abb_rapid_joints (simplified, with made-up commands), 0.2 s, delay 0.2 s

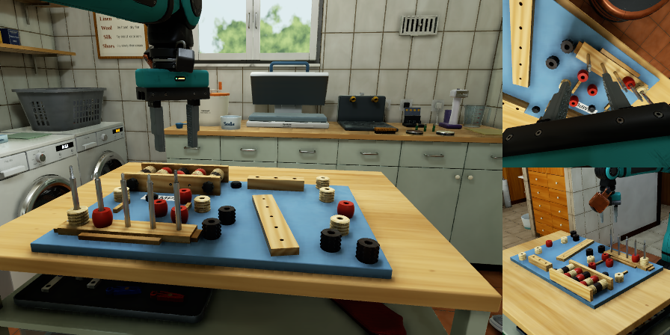R joints 8 -15 102 1 92 -50, 498 -57 1076, 1 1 -100, -67 74 0, 50. Camera -37 -218 1180, 96 6 -26, 6 -100 0
MoveAbsJ [7.8,-14.7,101.7,0.6,92.5,-49.7], v10, fine, tool0;
g_MoveTo 50.4;

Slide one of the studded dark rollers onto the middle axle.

MoveAbsJ [14.8,-14.2,109.2,0.1,84.4,-56.8], v300, fine, tool0;
